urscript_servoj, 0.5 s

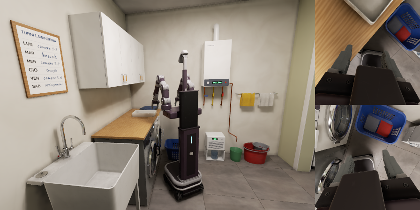R joints -1 18 8 124 -1 13 2, 441 -185 1043, 28 0 -96, 0 -100 0, 69. L joints 1 9 25 113 0 16 -1, 442 195 1040, 28 0 -96, 0 -100 0, 70. Torso joints 773. Base. Camera -1467 894 1484, 91 -36 -19, -37 -93 -3
servoj([-0.0096, 0.3138, 0.1466, 2.1574, -0.0243, 0.2353, 0.0305]) # right
rq_move(68) # right
servoj([0.0124, 0.1632, 0.4326, 1.9806, 0.0010, 0.2784, -0.0151]) # left
rq_move(65) # left
set_torso([0.773])
set_base([0.000, 0.000, 0.0000])

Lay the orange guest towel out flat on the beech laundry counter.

servoj([-0.0067, 0.3226, 0.1457, 2.1483, -0.0154, 0.2377, 0.0195]) # right
servoj([0.0095, 0.1726, 0.4310, 1.9707, -0.0072, 0.2826, -0.0047]) # left
set_base([-0.101, -0.015, 0.2370])
